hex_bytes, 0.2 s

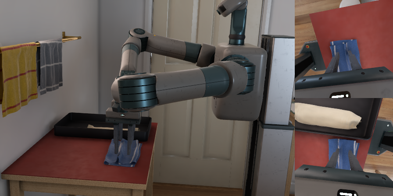R -74 499 1361, -1 100 0, 99 1 -11, 38. L -79 499 1210, 0 100 0, -99 0 11, 38. Base. Camera 539, 1 23 97, 100 -3 0

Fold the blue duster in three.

7FC8CA825800800800B387FF74B81F800800800B4D800800800
